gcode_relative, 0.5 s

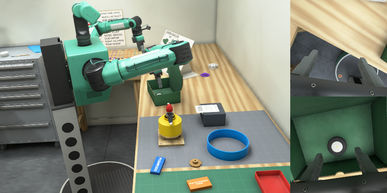R 460 4 97, 13 -2 -99, -12 -99 0, 65. L 463 347 210, 14 1 -99, 0 -100 -1, 84. Base. Camera -66 -1524 809, 24 86 -44, 95 -31 -7

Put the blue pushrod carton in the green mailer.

T1 G91 G1 X22.8 Y-86.3 Z53.4 A0.2 B0.0 C2.3 S65.5
T2 G91 G1 X-0.2 Y-0.2 Z0.1
